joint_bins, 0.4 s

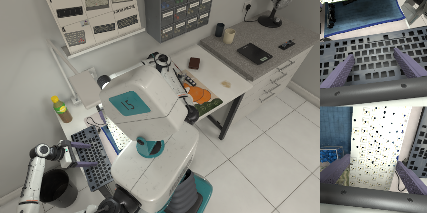R joints 107 37 -95 106 -76 91 -85, 428 -139 94, 0 0 -100, 45 89 0, 119. L joints 73 46 -75 96 117 -79 -70, 409 89 28, -29 -58 -76, -89 45 0, 103. Torso joints 196. Base. Camera -165 268 1021, 36 -51 -78, -82 -57 -1

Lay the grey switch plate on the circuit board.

128 128 128 128 128 128 128 209 128 128 128 128 128 128 128 179 128 128 128 128
